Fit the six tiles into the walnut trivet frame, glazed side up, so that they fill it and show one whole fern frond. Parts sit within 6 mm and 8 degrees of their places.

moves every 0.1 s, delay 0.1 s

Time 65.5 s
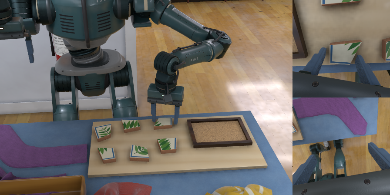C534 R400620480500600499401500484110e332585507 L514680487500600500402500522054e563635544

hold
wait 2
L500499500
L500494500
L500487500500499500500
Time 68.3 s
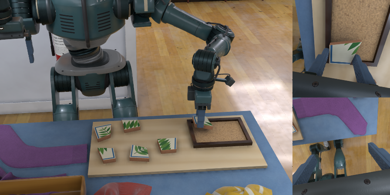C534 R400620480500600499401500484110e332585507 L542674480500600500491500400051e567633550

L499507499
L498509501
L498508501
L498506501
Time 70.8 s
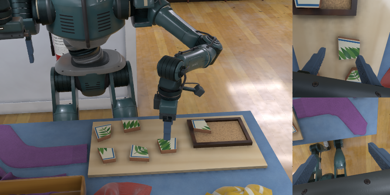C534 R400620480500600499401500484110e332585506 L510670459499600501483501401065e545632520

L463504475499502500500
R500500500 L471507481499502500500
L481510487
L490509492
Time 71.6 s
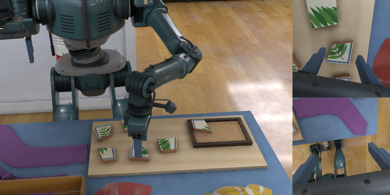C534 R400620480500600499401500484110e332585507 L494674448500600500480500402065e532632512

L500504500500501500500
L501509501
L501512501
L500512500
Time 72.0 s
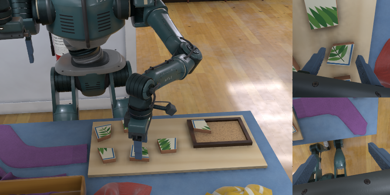C534 R400620480500600499401500484110e332585507 L494677448500600500479500402065e533634512

L500509500
L500505500500500500474
hold
hold
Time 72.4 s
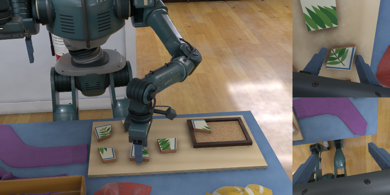C534 R400620480500600499401500484110e332585507 L494680448500600500479500402053e532635513

hold
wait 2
L500498500
L500493500
L500487500500501501500
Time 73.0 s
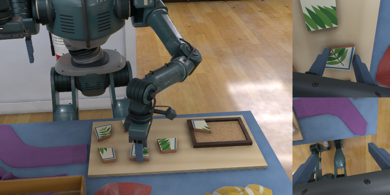C534 R400620480500600499401500484110e332585507 L494679448500600500479500402050e532635513

L504480502500505500500e506489499
L509477504500511500500e511486501
L518480507500520500500
L525488511500529500500
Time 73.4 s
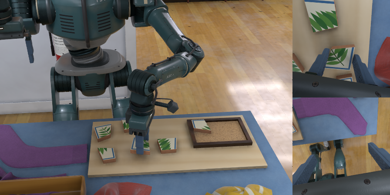C534 R400620480500600499401500484110e332585507 L498670450500600500464500407050e537630513

L533494515500538500500
L536498517500543500500
L538500517500545500500
L539500517500546500500
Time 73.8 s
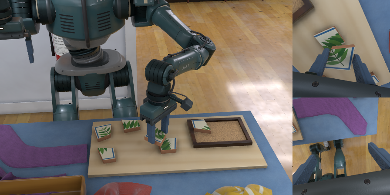C534 R400620480500600499401500484110e332585507 L511669456500600499422499437050e549628522

L538500517501545500500
L538500517500545500500
L538500517500546500500e524489525
L538500517500546499500
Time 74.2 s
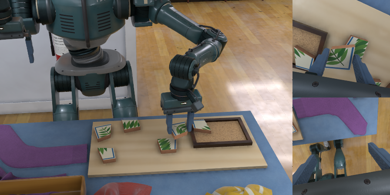C534 R400620480500600499401500484110e332585507 L527669463499600500400499498050e560626532

L538499517500545499500
L538500517500545500500
L539500517500546500500
L539500518500546500500
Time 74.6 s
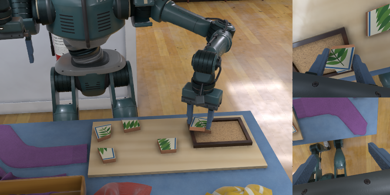C534 R400620480500600499401500484110e332585507 L543669470499600500420499560050e567622543

L538500517500545499500
L537500517500545499500
L534502515500541500500
L529505513500535500500
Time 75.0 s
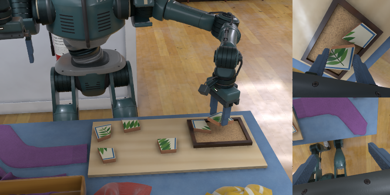C534 R400620480500600499401500484110e332585507 L559669477500600500473500596050e571620552

L521508510500526500500
L513510506500517499500
L506507502
L502502501500503500500
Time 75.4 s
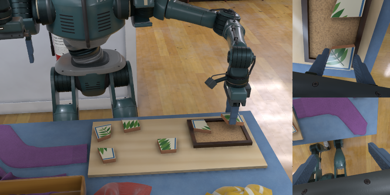C534 R400620480500600499401500484110e332585507 L567673481500600500506500600050e572620556

hold
hold
L498503500
L497506500
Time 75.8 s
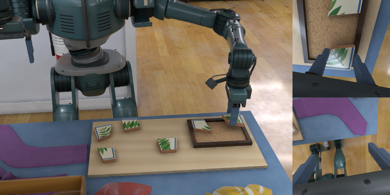C534 R400620480500600499401500484110e332585507 L567673481500600500507500600050e573620556

L497508500
L499508500
L501508502
L502507503
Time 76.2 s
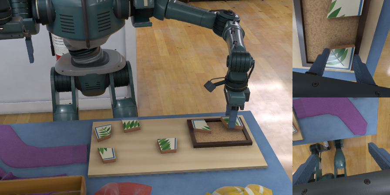C534 R400620480500600499401500484110e332585507 L567677481500600500507500600050e572621556

L502506502
L501504501
L501502501
hold
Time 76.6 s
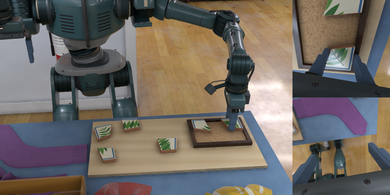C534 R400620480500600499401500484110e332585507 L567679482500600500507500600050e572621557

hold
L500501500500500500510
L500501500500500500507
hold
hold
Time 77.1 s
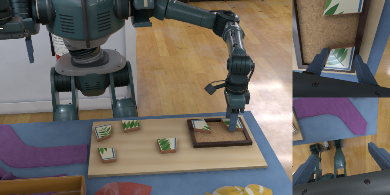C534 R400620480500600499401500484110e332585507 L567679482500600500507500600057e572621557

L500497500
L500492500
L497486500500499500515
L491482499
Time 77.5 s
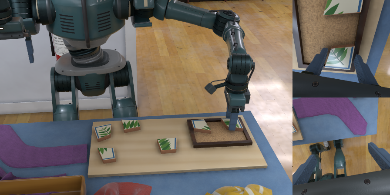C534 R400620480500600499401500484110e332585507 L567677482500600500507500600057e573621557

L479483498500497500500e500494497
L465488497500495500500
L453494497500494500500
L444498496500493500500
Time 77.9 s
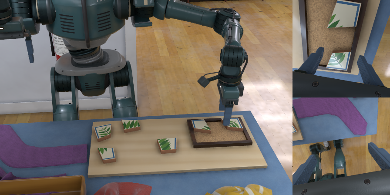C534 R400620480500600499401500484110e332585507 L556671481500600500501500600072e572620554

L440500496500492500500
L439500496500491500500
L438500495500491501500
L439501495500492501500e482507468
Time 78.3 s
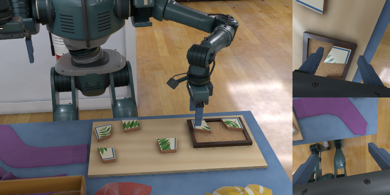C534 R400620480500600499401500484110e332585507 L531670479500600500489500599072e567624544

L439501496500492500500
L439500496500492500500
L439500496500492501500
L438500495500491501500
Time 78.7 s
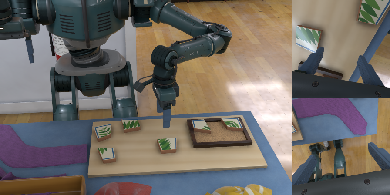C534 R400620480500600499401500484110e332585507 L505670478500600499478501598072e556628529

L439500496501491500500
L439501496501492500500
L442502496500492500500
L448504496499493501500
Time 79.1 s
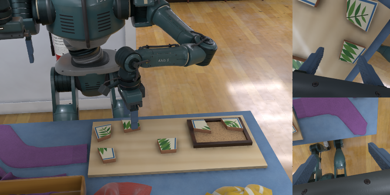C534 R400620480500600499401500484110e332585507 L479671476501600500466500594072e539631515

L459507497500495501500
L473510498500496500500
L486509499
L495505500
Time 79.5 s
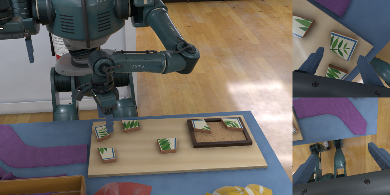C534 R400620480500600499401500484110e332585507 L464674475501600500459500591072e529633510

L499501500
hold
hold
L502504499e503498501
L503509498
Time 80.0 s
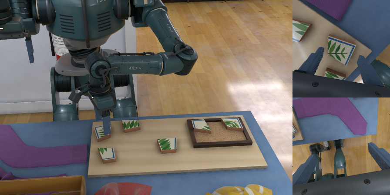C534 R400620480500600499401500484110e332585507 L464675475500600500459500591072e529633510

L502512499
L500512500
L500508500
L500504500500500501474
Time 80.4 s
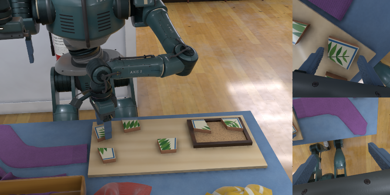C534 R400620480500600499401500484110e332585507 L464679474500600500459500591072e529635511

hold
hold
L500500500
L500499500
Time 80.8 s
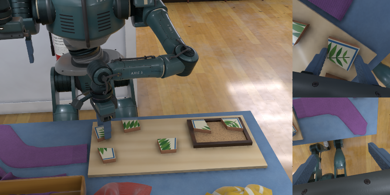C534 R400620480500600499401500484110e332585507 L464680474499600500459500591058e530635512

L500494500
L501487499
L506480499500497500500
L514476499500493500500e512482499
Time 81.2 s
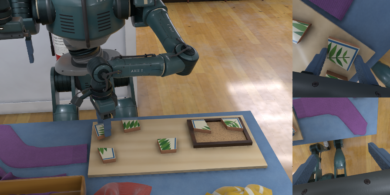C534 R400620480500600499401500484110e332585507 L465675474499600500458500591058e530633511

L529480497500487500500e524479505
L543487495500481500500e530485512
L554495495500475500500e535495521
L560499495500471500500e536499526
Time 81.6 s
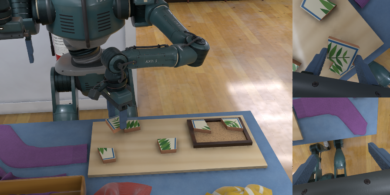C534 R400620480500600499401500484110e332585507 L481669472500600500436500577058e542627516

L563500495501470500500e535497528
L563500494501471500500
L564499493500470499500
L564500494500470499500
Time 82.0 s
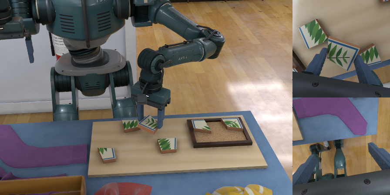C534 R400620480500600499401500484110e332585507 L511669470500600500407500537058e556626528

L564500494500470499500
L562501494500471500500
L557503495500474500500
L549505496500477500500
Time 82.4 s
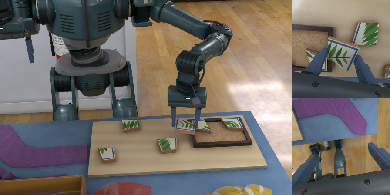C534 R400620480500600499401500484110e332585507 L534670467499600500400499501058e563624537

L534508497500484499500
L520509497500490499500
L509507498
L503503500
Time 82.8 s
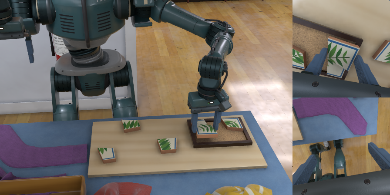C534 R400620480500600499401500484110e332585507 L544673466500600500401500484058e564625539

hold
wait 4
L499499500
hold
hold
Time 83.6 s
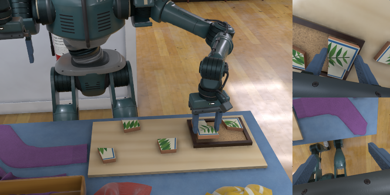C534 R400620480500600499401500484110e332585507 L544673466500600500401500484058e564625539

hold
L500502501
L499505502499499500500
L499507502
L500508500
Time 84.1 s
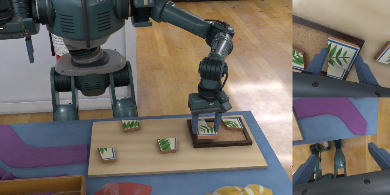C534 R400620480500600499401500484110e332585507 L544675467500600500401500483058e564626540

L500508499
L499508500
L499506500
L499504500e500498498
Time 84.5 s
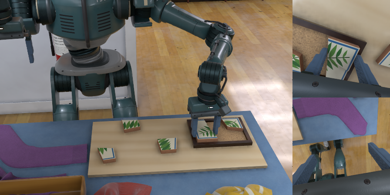C534 R400620480500600499401500484110e332585507 L544678467500600500401500483058e564627540

hold
hold
hold
L500501500500500500510
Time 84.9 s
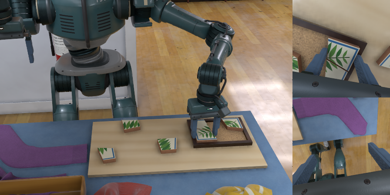C534 R400620480500600499401500484110e332585507 L544679467500600500401500483058e564626540

L500501500500500500507
L500500500
hold
L500497500
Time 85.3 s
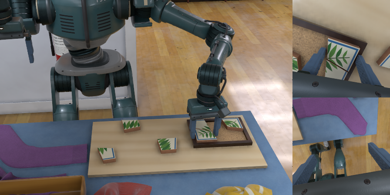C534 R400620480500600499401500484110e332585507 L544679467500600500401500483065e564626540

L500493500
L496488499500501500503
L489484496
L476486491500503500500
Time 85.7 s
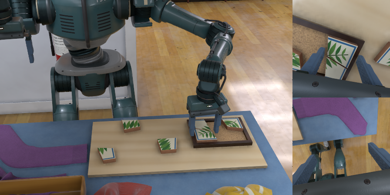C534 R400620480500600499401500484110e332585507 L542674466500600499401500484068e564625539

L461490485501505500500
L451496481501506500500
L448501480500506500500
L455505483500505500500
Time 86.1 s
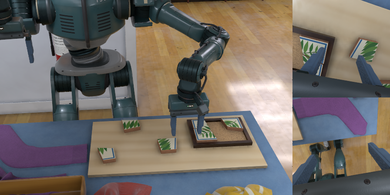C534 R400620480500600499401500484110e332585507 L523672459500600500400500492068e555626527

L469508488500504500500
L484507494
L494504498
hold
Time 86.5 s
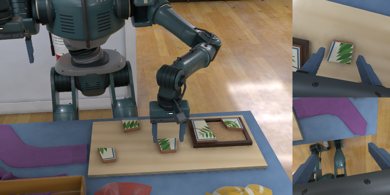C534 R400620480500600499401500484110e332585507 L514674456500600500400500495068e550628522

hold
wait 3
L501500500
hold
hold
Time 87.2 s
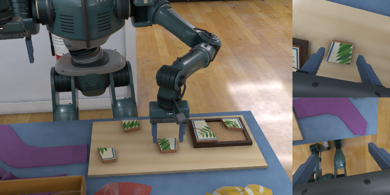C534 R400620480500600499401500484110e332585507 L514674456500600500400500495068e550628522

hold
L500505500e501498500
L501510500
L501512499
L500512500
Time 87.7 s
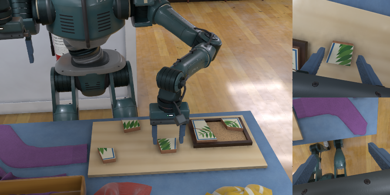C534 R400620480500600499401500484110e332585507 L515677456500600500400500495068e550628522

L499508500
L500504500500500500474
hold
L500501500
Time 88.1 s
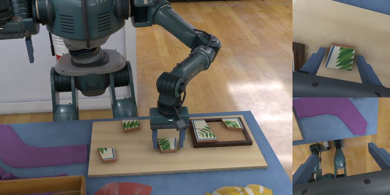C534 R400620480500600499401500484110e332585507 L515680456500600500400500495064e550629523

hold
hold
hold
L500499500
L500494500
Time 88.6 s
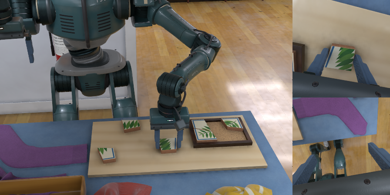C534 R400620480500600499401500484110e332585507 L515680456500600500400500495054e550629523

L501487500500499500500
L504480502500495500500
L509476505500489500500
L518480510500479500500
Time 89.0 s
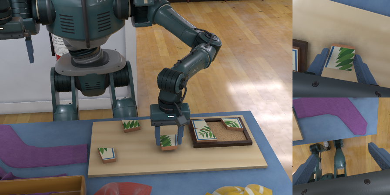C534 R400620480500600499401500484110e332585507 L516674456500600500400500490054e551627523

L527487515500470500500
L534495520500461500500
L538498522500455500500
L540500523500454500500e522498530
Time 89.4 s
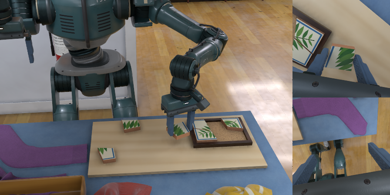C534 R400620480500600499401500484110e332585507 L530669464500600500421500438054e560627533

L540500523500454500500e521496531
L541500523500453500500e519496531
L540501522501453500500e516495529
L535502520500458500500e513495526
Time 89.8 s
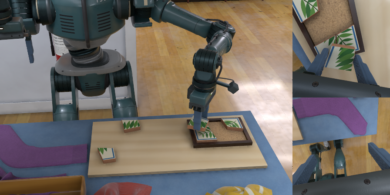C534 R400620480500600499401500484110e332585507 L545669473500600500469500405054e568625546

L530505517500464500500
L522508512500474500500
L514509507500484500500
L506507504500492500500
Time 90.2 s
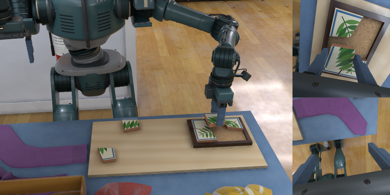C534 R400620480500600499401500484110e332585507 L556672479500600500516500401054e571624553

hold
L500500500
hold
hold
L499502500
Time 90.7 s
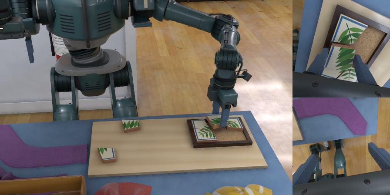C534 R400620480500600499401500484110e332585507 L557673480500600500520500402054e571624554

L498504501
L499507501
L500508500
L500508501
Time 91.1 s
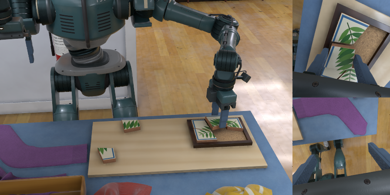C534 R400620480500600499401500484110e332585507 L557675480500600500520500402054e571625554

L499508502
L499506502
L499504502
hold
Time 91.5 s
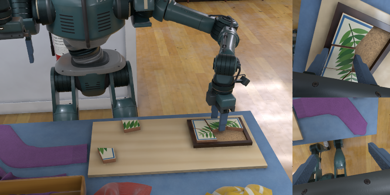C534 R400620480500600499401500484110e332585507 L557678480500600500520500402054e571626555

hold
hold
L500500500500500500510
L500500500500500500507
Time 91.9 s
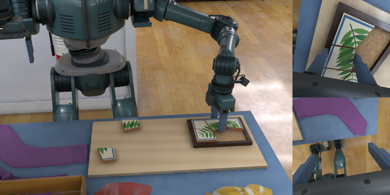C534 R400620480500600499401500484110e332585507 L556679481500600500520500402059e571626555

hold
hold
L500498500
L500493500
L497487499500501500494
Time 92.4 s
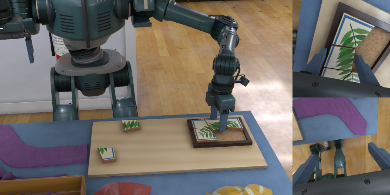C534 R400620480500600499401500484110e332585507 L556677481500600500520500402061e571625555

L491482497500504500500
L480483492500510500500
L467488486500516500500
L455494482500522500500
